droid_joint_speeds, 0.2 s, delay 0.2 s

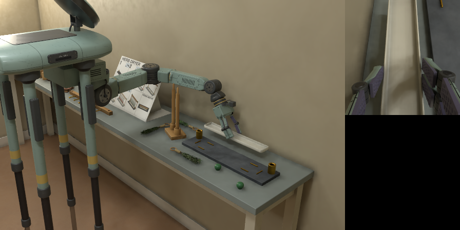R joints -12 92 91 90 78 52 16, 696 -454 67, 0 -61 -79, -100 1 -1, 57. Torso joints 618. Base. Camera -665 -1519 892, 62 68 -40, 74 -67 1

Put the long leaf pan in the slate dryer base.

[-0.47, 0.32, -0.17, 0.51, -0.10, 0.23, -0.20, 0.60, 0.000, 0.000, 0.000, 0.00]
